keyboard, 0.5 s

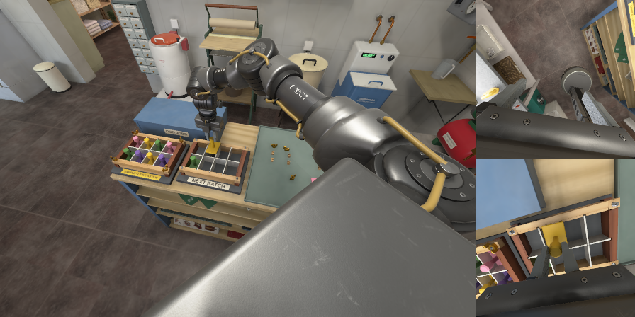R -120 602 576, 0 100 0, 97 0 -26, 24. L -603 249 -64, 0 100 0, 81 0 59, 110. Base. Head -36 53. Camera 1607, 0 80 61, 100 0 0

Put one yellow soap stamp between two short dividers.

R> a8 s5 q1 x6
